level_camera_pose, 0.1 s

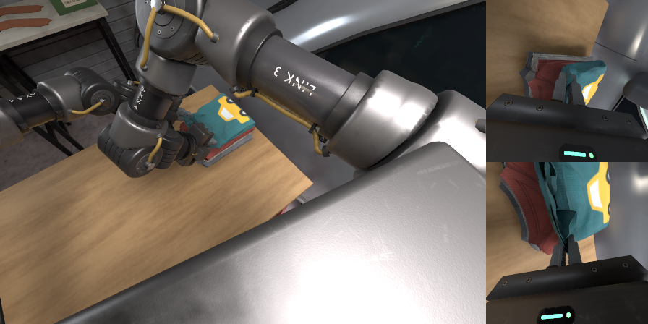R -96 540 375, 37 75 55, 60 -65 47, 7. L -181 539 483, 49 76 43, 60 -65 47, 7. Base. Head -25 60. Camera 633, 0 87 50, 100 0 0
R476635344537575555560435547007 L455635371549576543560435547007 B500500500 E500500

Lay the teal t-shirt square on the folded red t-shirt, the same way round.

R476636344534578553562439549004 L454636371546579540562439549005
